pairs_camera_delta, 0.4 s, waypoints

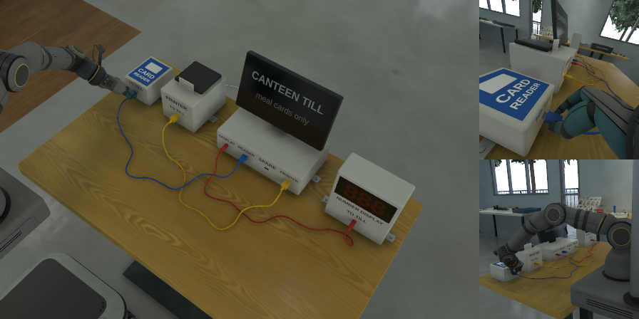R -352 -214 1546, 31 21 93, 76 53 -38, 4, tips 11 28 104, 13 52 105, 6 38 53. Base. Camera 1913, 4 -60 -80

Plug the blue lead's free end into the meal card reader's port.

position x=+4 y=-7 z=+5 rotation rx=+0.2 ry=+2.9 rz=+3.8 grip=-4 thumb thumb_x=+7 thumb_y=+31 thumb_z=-16 index index_x=+7 index_y=-31 index_z=-17 middle middle_x=+0 middle_y=+0 middle_z=+0 | base forward=+0 left=+0 turn_left=+0.0
